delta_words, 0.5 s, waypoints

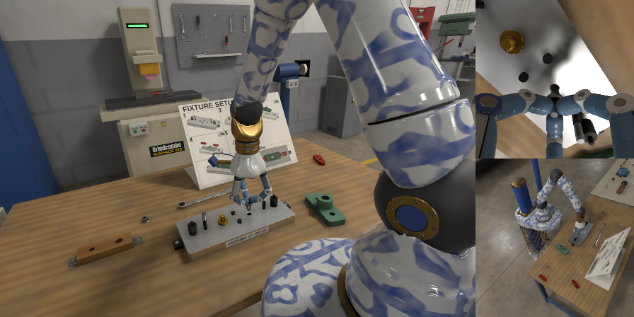R 13 385 566, -1 100 0, 66 1 75, 5, tips 0 -11 132, 9 6 132, -9 5 132. Base. Camera 449, -2 41 91, 100 4 0

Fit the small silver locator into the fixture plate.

R down 25 tipnear 1 tipright 1 close 5t500503497i495497496m506497496 B500500500
